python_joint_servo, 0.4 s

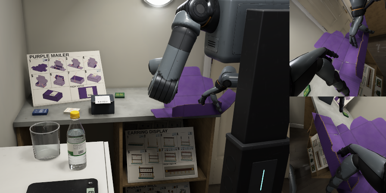R joints -3 31 -52 112 2 -57 25, 379 -62 876, -9 -9 -99, 83 55 -13, 96, tips 17 -15 121, 29 106 124, 6 108 124, -18 107 121. L joints -23 30 -19 129 34 -52 -25, 404 164 964, 15 -7 -99, -68 71 -16, 70, tips 17 13 122, 29 -105 124, 6 -44 75, -13 -40 67. Torso joints 847. Base. Camera -966 691 1457, 91 -26 -33, -27 -96 2
right.servo_j([-0.061, 0.540, -0.914, 1.946, 0.041, -1.001, 0.436])
right.gripper.move(0.096)
right.move_thumb(0.017, -0.015, 0.121)
right.move_index(0.029, 0.106, 0.124)
right.move_middle(0.006, 0.108, 0.124)
right.move_ring(-0.018, 0.107, 0.121)
left.servo_j([-0.397, 0.517, -0.338, 2.255, 0.593, -0.915, -0.438])
left.gripper.move(0.070)
left.move_thumb(0.017, 0.013, 0.122)
left.move_index(0.029, -0.105, 0.124)
left.move_middle(0.006, -0.044, 0.075)
left.move_ring(-0.013, -0.040, 0.067)
torso.move(0.847)
base.move(0.000, 0.000, 0.000)

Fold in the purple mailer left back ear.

right.servo_j([-0.003, 0.547, -0.921, 1.927, 0.163, -1.070, 0.378])
right.move_thumb(0.016, -0.019, 0.119)
right.move_index(0.029, 0.105, 0.124)
right.move_middle(0.006, 0.101, 0.127)
left.servo_j([-0.391, 0.516, -0.337, 2.253, 0.594, -0.919, -0.435])
left.move_index(0.029, -0.106, 0.124)
left.move_middle(0.006, -0.044, 0.076)
